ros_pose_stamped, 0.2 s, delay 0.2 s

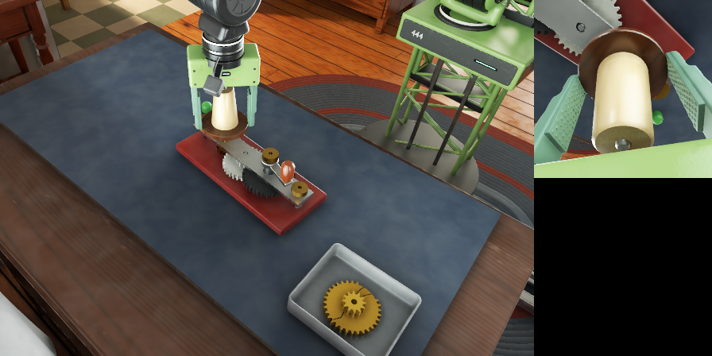R 906 -55 105, 0 0 -100, 80 -60 0, 82. Camera 1302 413 606, -51 -46 -73, -71 71 5
pose: {position: {x: 0.9058, y: -0.0545, z: 0.1054}, orientation: {x: 0.893, y: 0.450, z: 0.002, w: 0.000}}
gripper: {position: 0.0816}

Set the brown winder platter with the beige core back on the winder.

pose: {position: {x: 0.9057, y: -0.0545, z: 0.0988}, orientation: {x: 0.894, y: 0.449, z: 0.002, w: 0.001}}
gripper: {position: 0.0718}
